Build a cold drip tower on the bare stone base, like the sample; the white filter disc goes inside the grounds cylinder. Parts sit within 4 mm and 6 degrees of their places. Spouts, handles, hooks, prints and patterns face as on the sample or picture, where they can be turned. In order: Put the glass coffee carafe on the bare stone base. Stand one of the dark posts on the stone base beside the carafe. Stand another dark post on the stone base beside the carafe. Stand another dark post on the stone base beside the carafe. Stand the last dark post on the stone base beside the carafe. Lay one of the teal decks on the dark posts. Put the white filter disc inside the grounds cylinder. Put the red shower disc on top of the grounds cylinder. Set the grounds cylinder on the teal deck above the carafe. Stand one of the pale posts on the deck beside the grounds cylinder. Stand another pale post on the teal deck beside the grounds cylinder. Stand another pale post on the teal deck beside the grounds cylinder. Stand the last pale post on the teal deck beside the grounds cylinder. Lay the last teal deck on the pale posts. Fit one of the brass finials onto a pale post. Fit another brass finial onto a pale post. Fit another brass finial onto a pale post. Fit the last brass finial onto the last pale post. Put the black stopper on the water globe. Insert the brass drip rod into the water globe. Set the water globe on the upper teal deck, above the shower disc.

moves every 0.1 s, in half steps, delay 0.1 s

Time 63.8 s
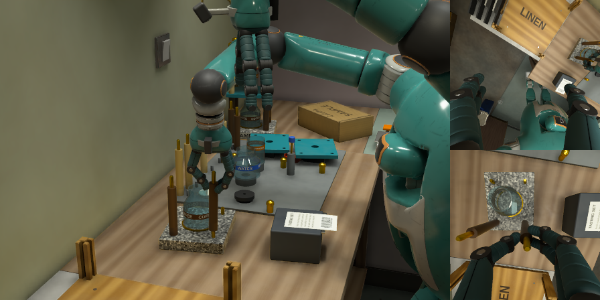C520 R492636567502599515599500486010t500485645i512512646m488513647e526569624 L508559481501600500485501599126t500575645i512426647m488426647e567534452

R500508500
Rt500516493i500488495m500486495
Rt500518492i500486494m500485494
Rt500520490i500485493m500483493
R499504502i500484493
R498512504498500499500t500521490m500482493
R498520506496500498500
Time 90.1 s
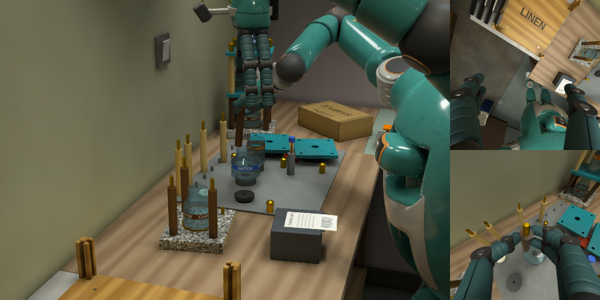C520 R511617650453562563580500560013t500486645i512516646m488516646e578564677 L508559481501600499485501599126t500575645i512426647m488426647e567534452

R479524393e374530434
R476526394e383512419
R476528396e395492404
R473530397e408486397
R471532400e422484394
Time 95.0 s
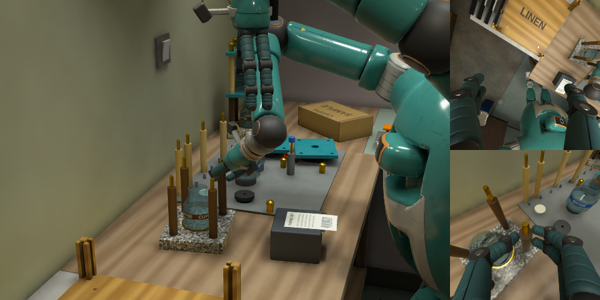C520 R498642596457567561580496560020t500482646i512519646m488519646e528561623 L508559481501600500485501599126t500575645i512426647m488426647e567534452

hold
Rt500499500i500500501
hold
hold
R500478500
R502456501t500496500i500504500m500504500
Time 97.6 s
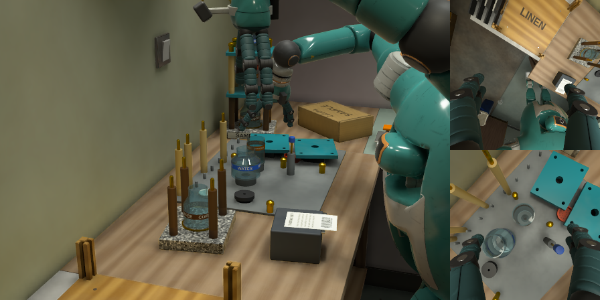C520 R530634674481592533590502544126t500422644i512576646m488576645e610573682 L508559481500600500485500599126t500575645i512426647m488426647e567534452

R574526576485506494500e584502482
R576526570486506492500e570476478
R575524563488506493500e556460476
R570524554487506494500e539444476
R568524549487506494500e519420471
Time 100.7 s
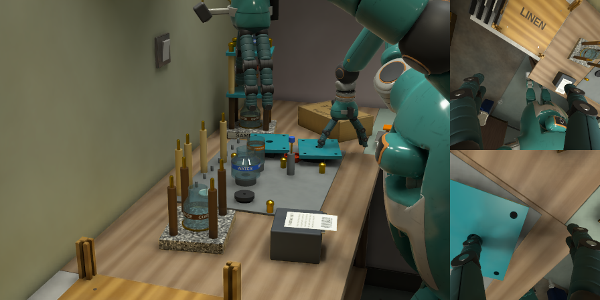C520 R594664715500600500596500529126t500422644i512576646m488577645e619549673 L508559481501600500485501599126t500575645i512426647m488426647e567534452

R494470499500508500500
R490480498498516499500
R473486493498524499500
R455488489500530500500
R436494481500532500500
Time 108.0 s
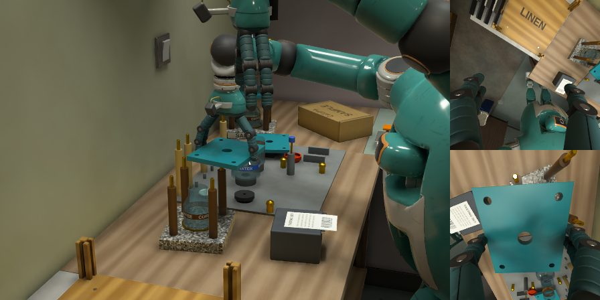C520 R500624589500600500410500544122t500430646i512569647m488569647e538582652 L508559481501600499485501599126t500575645i512426647m488426647e567534452

R473500442500466500500
R476498455499474502500t500539503i500468504
R484500471500482500500
R493498486500490500500
hold
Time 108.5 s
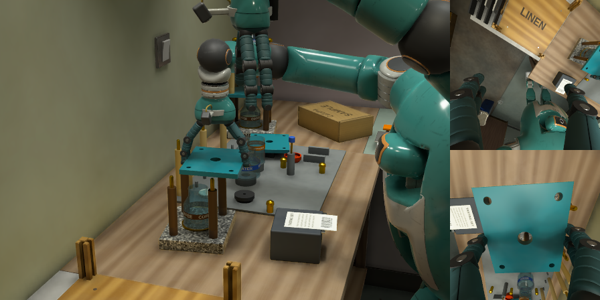C520 R494624577500600500402500520122t500430646i512569647m488569647e531581640 L508559481501600500485501599126t500575645i512426647m488426647e567534452

hold
hold
R485502513
R470502524
R461504533
R461508535
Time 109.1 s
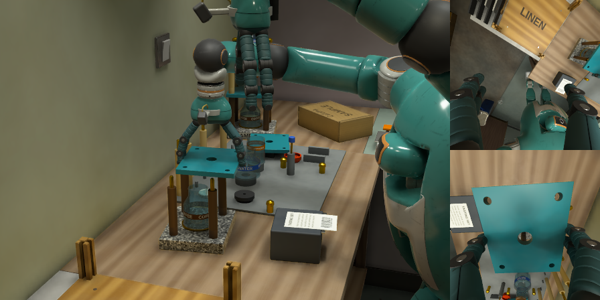C520 R491624579500600500402500520122t500430646i512569647m488569647e531581640 L508559481501600500485501599126t500575645i512426647m488426647e567534452

R468512528
R479516517
R490518509
R497518503501500498500
R500510500
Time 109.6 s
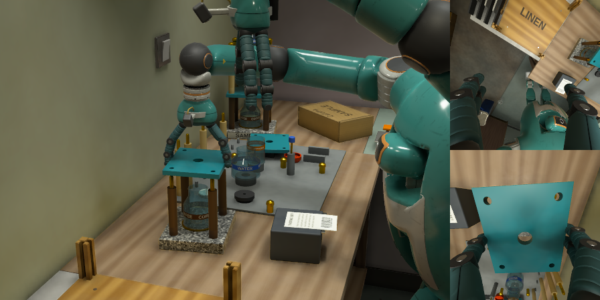C520 R484628585500600500402500519122t500430646i512569647m488569647e531583641 L508559481501600500485501599126t500575645i512426647m488426647e567534452

hold
hold
R500498500499500502500
R500496500497500503500
R500496500
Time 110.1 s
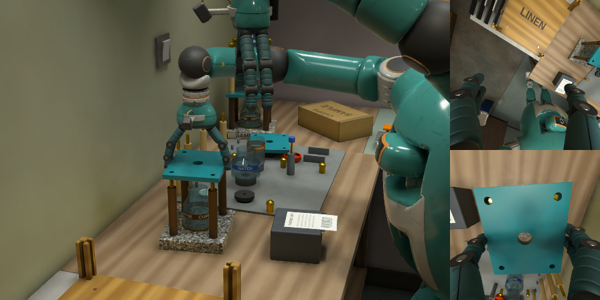C520 R484629585501600500402501519122t500430646i512569647m488569647e531583641 L508559481501600500485501599126t500575645i512426647m488426647e567534451

R500494500495500502500
R501486498
R503480497
R513480490
R523486482
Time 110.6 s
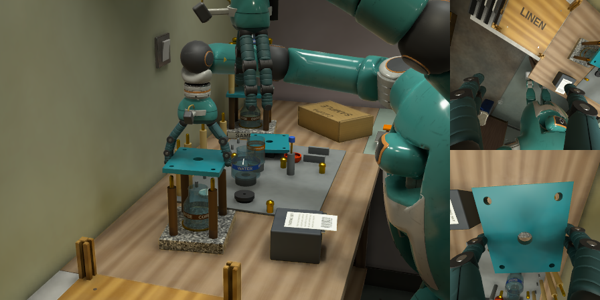C520 R484626585499600497402500520122t500430646i512569647m488569647e532583642 L508559481501600500485501599126t500575645i512426647m488426647e567534452

R531490474
R535492469
R534494471
R528496475
R515498487
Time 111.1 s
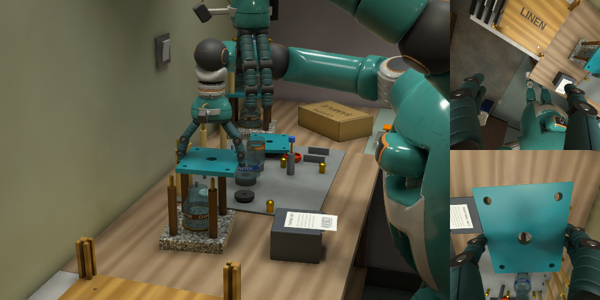C520 R492624578499600498402500519122t500430646i512569647m488569647e531582641 L508559481501600500485501599126t500575645i512426647m488426647e567534452

R504498495
hold
hold
R486500511501498498500
R472502525503498499500
R461506533503500499500
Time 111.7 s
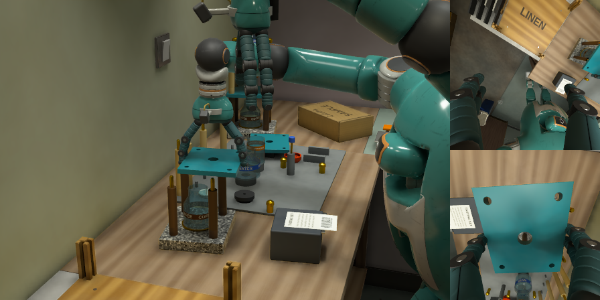C520 R493624577500600498402500519122t500430646i512569647m488569647e531582641 L508559481501600500485501599126t500575645i512426647m488426647e567534452

R461508535503500499500
R468512528504500500500
R479516517504500500500
R491518507
R497518501
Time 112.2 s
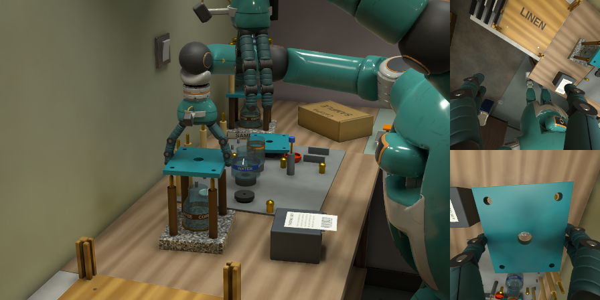C520 R484627585501600501402501519122t500430646i512569647m488569647e531583641 L508559481501600500485501599126t500575645i512426647m488426647e567534452

R500512500
hold
hold
R500508500
R500516500
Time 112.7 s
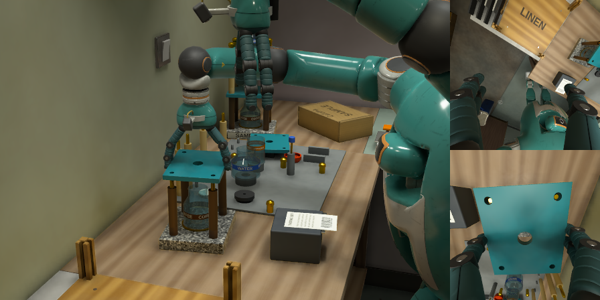C520 R484629585501600501402501519122t500430646i512569647m488569647e531584641 L508559481501600500485501599126t500575645i512426647m488426647e567534452

R500522500
R500526500
R499532502
R501536503
R501534503
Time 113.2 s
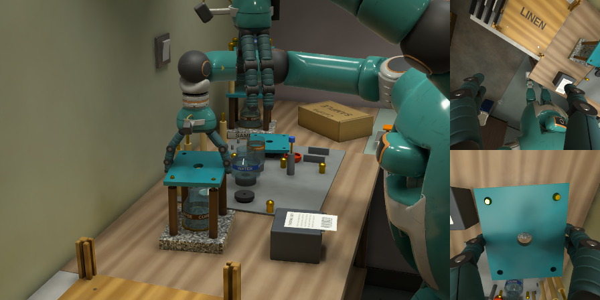C520 R484632585502600501402502519122t500429645i512568647m488569647e531585640 L509559481501600500485500599126t500575645i512426647m488426647e567534452

R500530504
hold
hold
R501520503501500503500
R499510502499500502500
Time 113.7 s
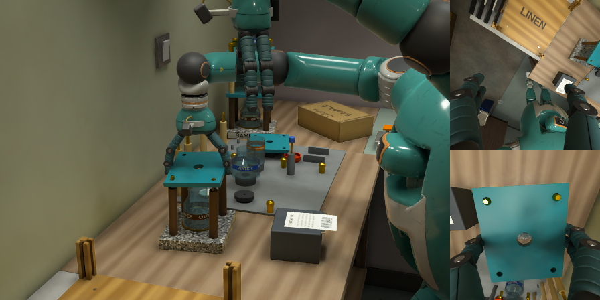C520 R484632585503600500402503519122t500429645i512568647m488568646e530585640 L508559481501600500485500599126t500575645i512426647m488426647e567534452

R499506502
R500502500
R500498500498500506500
R501496503495500507500
R501494503493500506500
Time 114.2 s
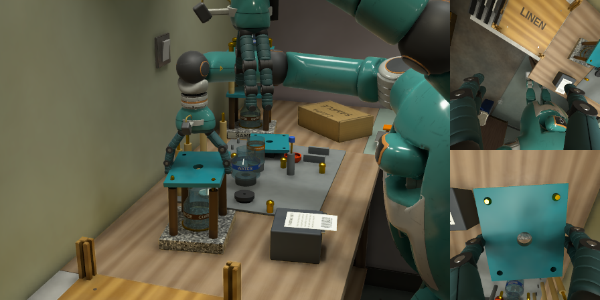C520 R484632585503600499402503519122t500429645i512568647m488568647e530585640 L508559481501600500485501599126t500575645i512426647m488426647e567534451

R499494502491500505500
R500492500491500507500
R502498501493500506500
R498500499495500502500
R494500498
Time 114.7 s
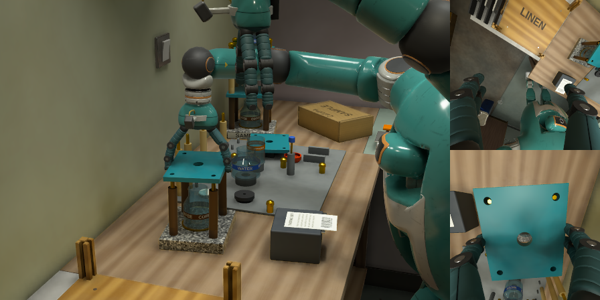C520 R484630585498600493402500519122t500429645i512568647m488568647e533585644 L508559481500600500485500599126t500575645i512426647m488426647e567534452

hold
hold
R500502500
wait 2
R502502501
R506502502
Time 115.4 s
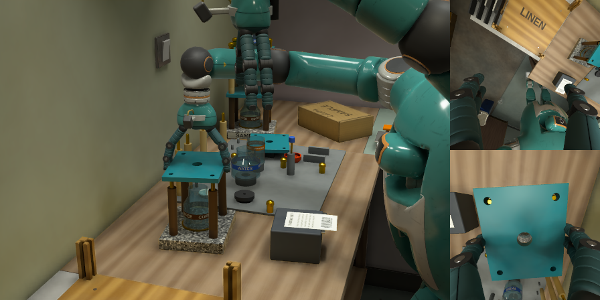C520 R483630585499600492402500519122t500429645i512568647m488568647e533585644 L508559481501600500485501599126t500575645i512426647m488426647e567534452

R507502503
R506500502
R504500502502500496500
R502498501505500493500
hold
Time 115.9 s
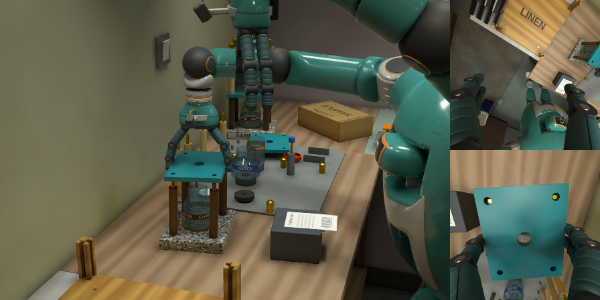C520 R484630585500600493402501519122t500429645i512568647m488568647e533585645 L508559481501600500485501599126t500575645i512426647m488426647e567534452

R498498499
R496498498
R494500498
R496500498
hold
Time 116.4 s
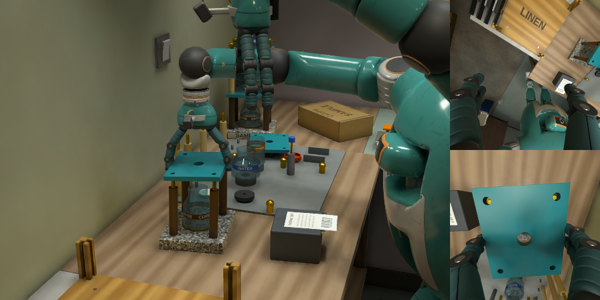C520 R484630585502600494402503519122t500429645i512568647m488568647e532585643 L508559481501600500485501599126t500575645i512426647m488426647e567534452

hold
R500500500499500502500
R500502500499500506500
R502504501500500509500
R502504501500500509500
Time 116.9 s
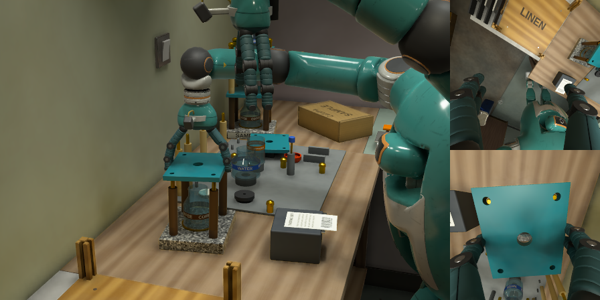C520 R484630585499600494402500519122t500429645i512568647m488568647e532585644 L508559481501600500485501599126t500575645i512426647m488426647e567534452

R500504500
R500504500
hold
hold
hold
R499510502
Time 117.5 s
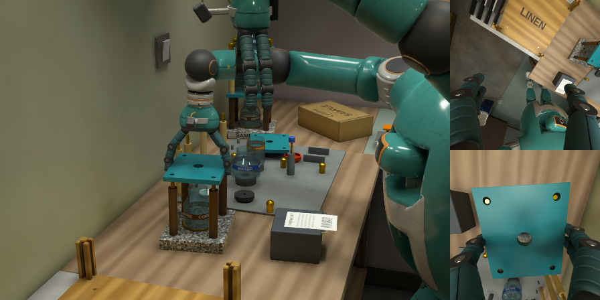C520 R484631585496600494402497519122t500429645i512568647m488568647e533585645 L508559481501600500485501599126t500575645i512426647m488426647e567534452

R499520502
R500524500
R500520500
R500514500
hold
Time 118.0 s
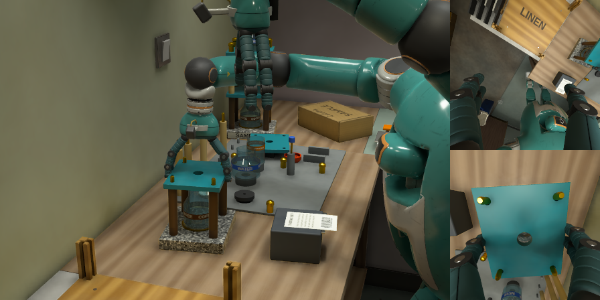C520 R484636585496600494402497519122t500429645i512568647m488568647e533587645 L508559481501600500485501599126t500575645i512426647m488426647e567534452

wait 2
Rt500530505i500477504m500478504
Rt500510503i500492502m500493502
Rt500499500i500501500m500501500
Rt500498500i500502500m500502500
Rt500497500i500503500m500503500
Rt500497500i500503500m500504500
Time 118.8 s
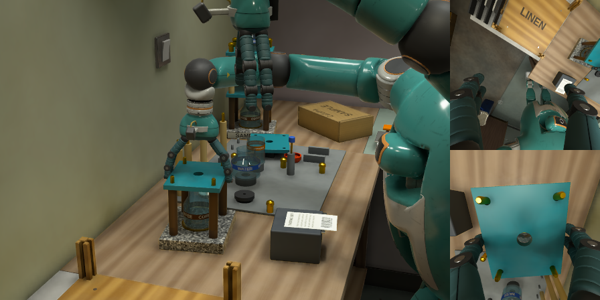C520 R484637585496600494402497519126t500425645i512572647m488572646e533588645 L508559481501600500485501599126t500575645i512426647m488426647e567534452

Rt500496500i500504499m500504500
Rt500498500i500502500
Rt500500501i500501500
Rt500502500
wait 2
R500476500500502500500t500509500i500491500m500490500
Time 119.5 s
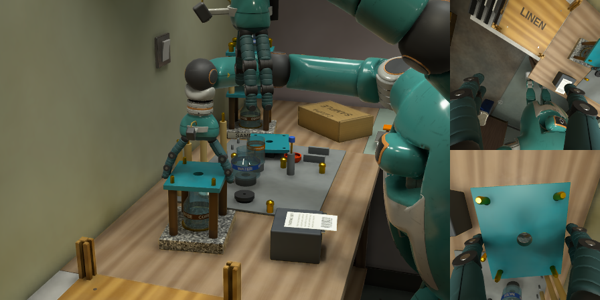C520 R484637585496600494402497519126t500424645i512575646m488576646e533588645 L508559481501600500485501599126t500575645i512426647m488426647e567534452

R502450501500504500500t500514501i500487500m500486500
R506424502500512500500t500513501i500488500m500488500
R508408506498522499500t500496500i500489500m500489500
R515400511498530499500i500489500m500488500
R522406514498534499500i500489500m500488500e512440507
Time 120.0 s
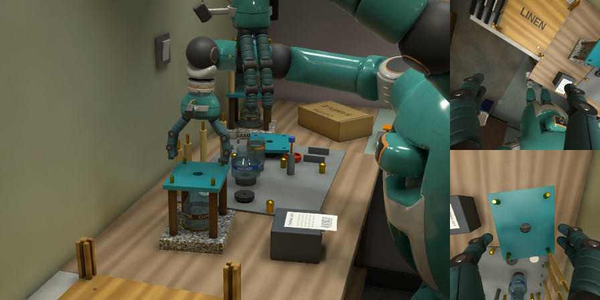C520 R485622586495600494404497528108t500436646i512560647m488561647e533581645 L508559481501600500485501599126t500575645i512426647m488426647e567534452

R528418516499538497500i500489500m500488500e520436513
R531432520499538497500i500489500m500488500e521448516
R531446520498538499500i500488500m500488500e526454520
R532458522499538497500i500488500m500488500e527462523
R531458524496538498500t500501500i500493500m500494500
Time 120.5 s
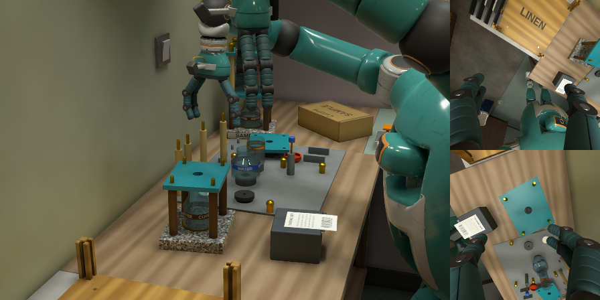C520 R492601590494600495419498559098t500428645i512543647m488542647e539567649 L508559481501600500485501599126t500575645i512426647m488426647e567534452

R533468525497538497500t500517501i500495499m500495499
R532472527499536497500t500510500i500497500m500497500
R531478529499536497500t500515499i500496500m500496500
R530484531498538499500t500516499
R528488532498538499500t500518500
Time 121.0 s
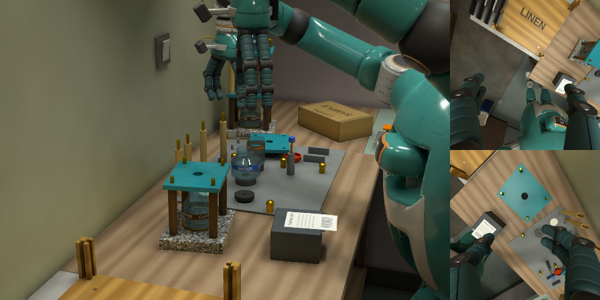C520 R500592597494600495444501583076t500441646i512534647m488534646e546562655 L508559481501600500485500599126t500575645i512426647m488426647e567534452

R524494535499538497500t500516500
R521500537499538497500t500512500
R517508540498538499500t500503500i500497500m500497500
R513514541498538499500t500515497i500487497m500488497
R507520540499536497500t500503500i500499500m500501500
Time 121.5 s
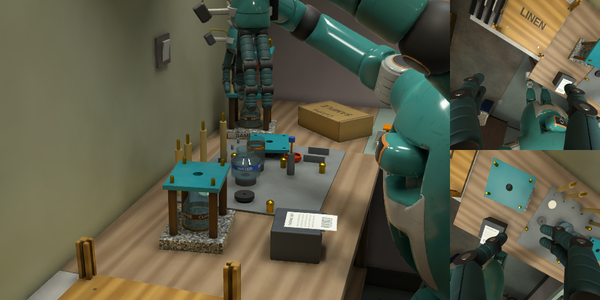C520 R506591606493600496473502596053t500462646i512532647m488532646e555561663 L508559481501600500485500599126t500575645i512426647m488426647e567534451

R500524539497536497500t500507499i500498500m500498500
R493530541496538498500t500498501i500507501m500507501
R488534538498538499500m500504501
R484538537498538499500
R480540535498538499500
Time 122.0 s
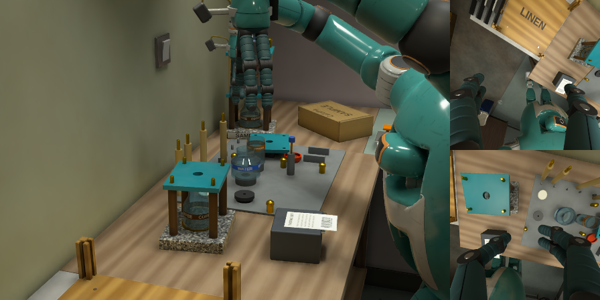C520 R506598618494600496512505599045t500468645i512530646m488531646e562562669 L508559481501600500485500599126t500575645i512426647m488426647e567534451

R479544534499538497500
R476546531499536497500
R475548528498536499500
R473550527500538500500
R474554526498538499500
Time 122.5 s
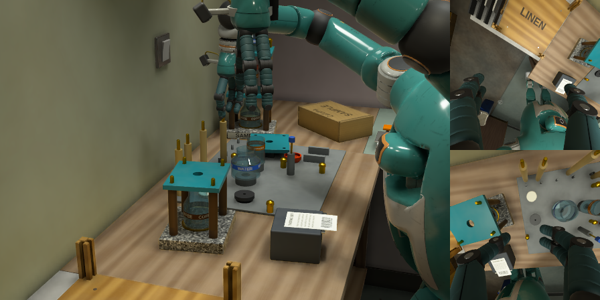C520 R501610627494600497545505589047t500467645i512532646m488532647e564565671 L508559481501600500485501599126t500575645i512426647m488426647e567534452

R472556525498538499500
R473560523498538499500
R473564523498538499500
R473570521498538499500
R474576519498536499500
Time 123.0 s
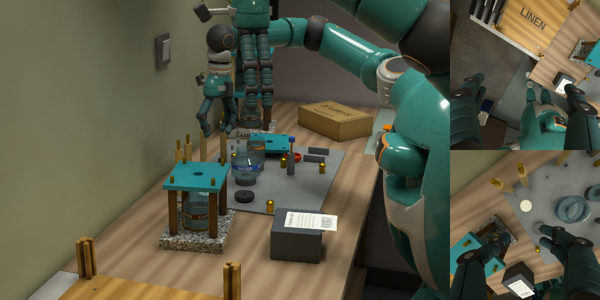C520 R493626633495600498574506567047t500467645i512532646m488532647e562570671 L508559481501600500485501599126t500575645i512426647m488426647e567534452

R475588517498536499500
R478594516498536499500e480524491
R482598512500532500500e482528492
R488592508500528500500e483532493
R496580505500520500500
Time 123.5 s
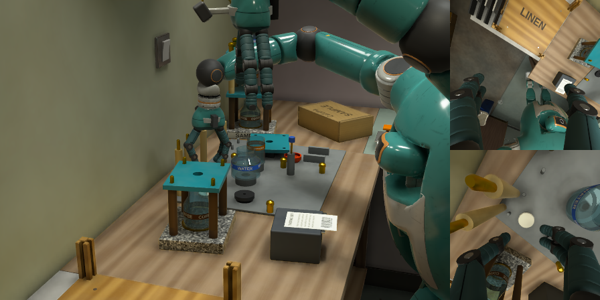C520 R487650638495600498592505539047t500467645i512532646m488532647e557577669 L508558481500600500485501599126t500575645i512426647m488426647e568534452

R495550502499512502500
R499526502
hold
R500500500500500500500
hold
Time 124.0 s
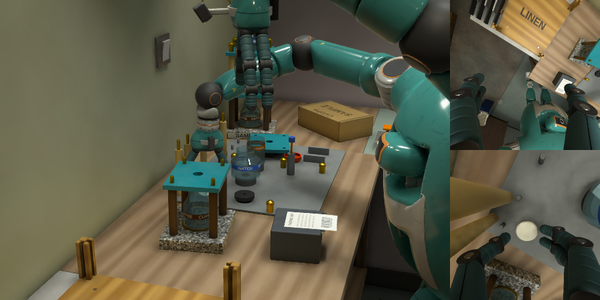C520 R487663639495600498596505529047t500467645i512532646m488532647e555582669 L508559481501600500485501599126t500575645i512426647m488426647e567534452

R501502498
R502510496
R502520494
R502524496
R501524498
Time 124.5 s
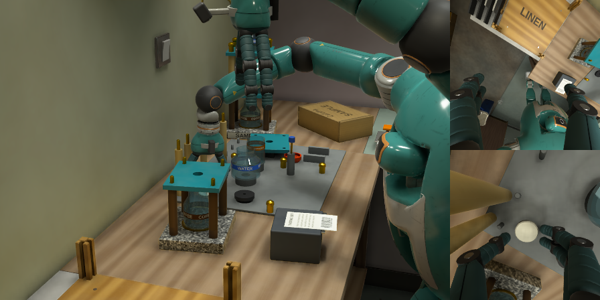C520 R487665638495600498596505529047t500467645i512532646m488532647e555583668 L508559481501600500485501599126t500575645i512426647m488426647e567534452

R500522500
R500518500
R500510500
hold
hold
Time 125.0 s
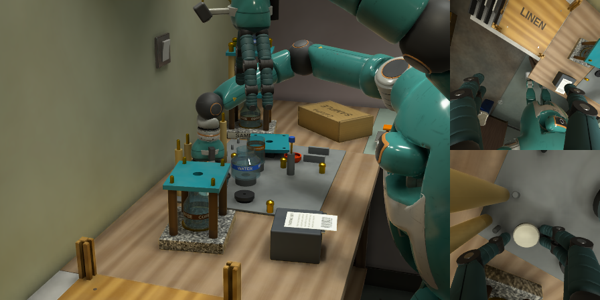C520 R487669638495600498596505529047t500467645i512532646m488532646e554585668 L508559481501600500485501599126t500575645i512426647m488426647e567534452

Rt500504500i500496500m500496500
R500502500t500505500m500495500
Rt500505500i500496500
Rt500505500i500496500m500495500
Rt500500501i500496500m500500501
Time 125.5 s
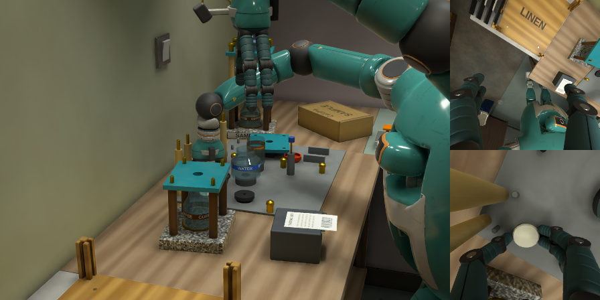C520 R487669638495600498596505529040t500472645i512529646m488529646e554585668 L508559481501600500485501599126t500575645i512426647m488426647e567534452

Rt500501500i500500501
Rt500507498i500497499m500495499
Rt500513496i500493498m500491498
R500498500t500516495i500489497m500487497
R500482500i500489497
R501460503t500515495i500488497m500487497
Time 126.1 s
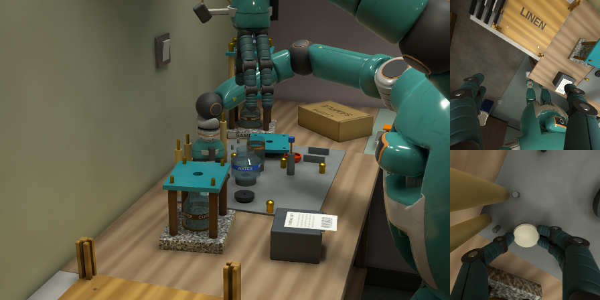C520 R487669638495600498596505529036t500474645i512527646m488528646e554585668 L508559481501600500485501599126t500575645i512426647m488426647e567534452

R505434504m500488497
R509418510
R517410521
R530414532
R543428547
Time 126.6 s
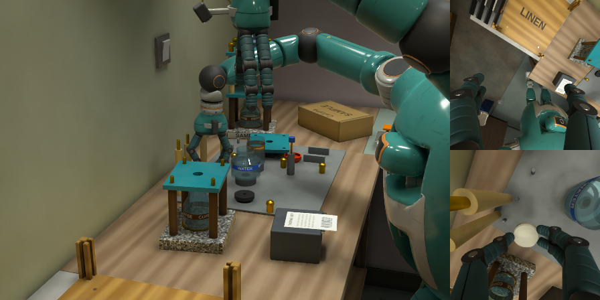C520 R490649641495600498596506529035t500474645i512526646m488527646e559577671 L508559481501600500485501599126t500575645i512426647m488426647e567534452

R553446558
R561466566
R565484572
R566498574
R566506574
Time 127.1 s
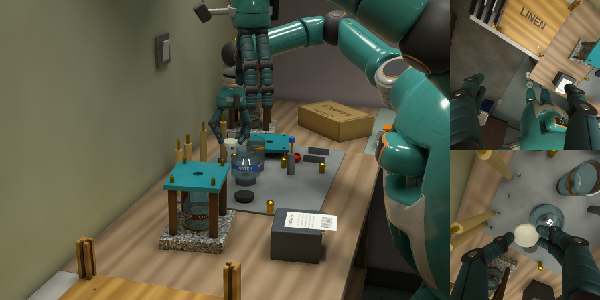C520 R505639658495600499596506529035t500474645i512526646m488527646e577567677 L508559481501600500485500599126t500575645i512426647m488426647e567534452

R563510571
R557512564
R545508548
R530504532e528494501
R514502517
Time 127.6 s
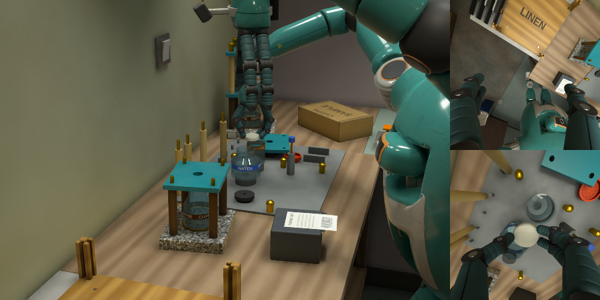C520 R520641674495600498596506529035t500474645i512526646m488527646e593558678 L508559481501600500485500599126t500575645i512426647m488426647e567534452

hold
hold
hold
R503502514
R506504531
R508504541497500501500
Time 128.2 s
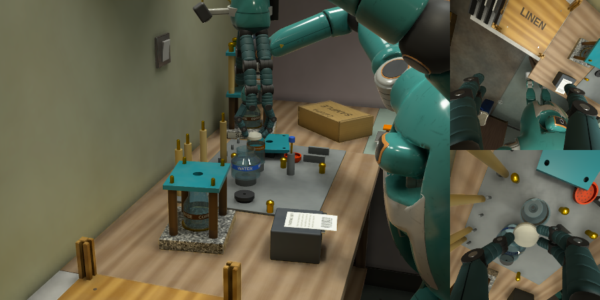C520 R521641676495600498596505529035t500474645i512526646m488527646e595559679 L508559481501600500485501599126t500575645i512426647m488426647e567534452

R507506540
R505512528
R502514512
R501510503
R500504500
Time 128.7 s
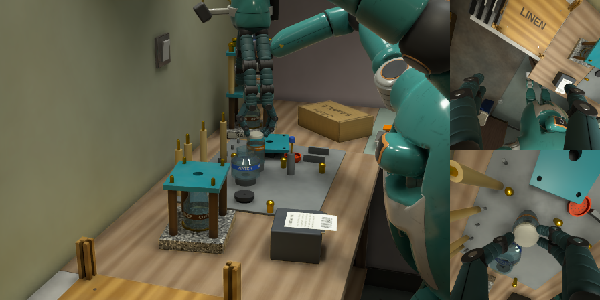C520 R523643684494600497595506529035t500474645i512526646m488527646e596558679 L508559481501600500485501599126t500575645i512426647m488426647e567534452

R500500500499500502500
hold
R500500500
hold
hold
Rt500511497i500492498m500491498
